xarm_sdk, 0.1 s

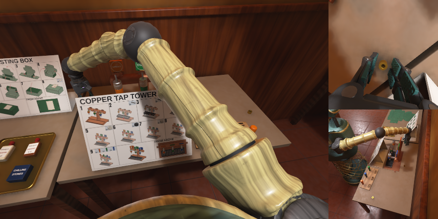R 923 112 741, 0 0 -100, -28 96 0, 37. Base. Camera 126 -33 1322, 66 -29 -69, -40 -92 0
arm.set_servo_cartesian([922.9, 112.0, 740.6, 179.9, 0.1, -163.9])
arm.set_gripper_position(282)
base.move(0.0, 0.0, 0.0)

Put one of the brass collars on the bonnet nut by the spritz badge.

arm.set_servo_cartesian([922.4, 112.2, 740.4, 179.9, 0.1, -163.9])
arm.set_gripper_position(1)
